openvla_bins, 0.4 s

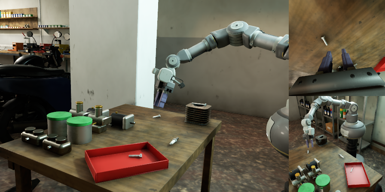R 73 43 1191, -32 95 -3, 45 12 -88, 31. Camera 356, 4 -98 -20

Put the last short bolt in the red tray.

132 136 161 120 117 116 83
